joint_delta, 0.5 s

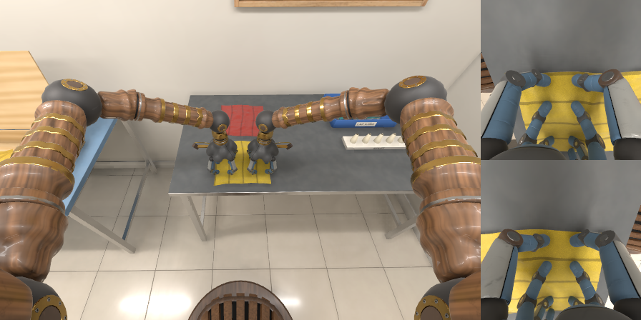R joints 24 89 -123 88 89 -57 -70, 695 -95 838, 1 0 -100, -71 71 -1, 60, tips 0 -40 179, 37 -2 178, 0 39 178, -39 0 179. L joints 23 87 -121 88 88 -59 -69, 694 80 838, 1 0 -100, 71 71 0, 60, tips 0 40 179, 39 1 179, 0 -39 178, -41 2 179. Torso joints 403. Base. Head 0 52. Camera 114 0 1640, 61 0 -79, 0 -100 0

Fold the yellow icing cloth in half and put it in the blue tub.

R513508486557474514550501t500500500i505503502m500501501r500500501 L512508486555479509547501t500499499i502499501m501499500r502498500 B500500500
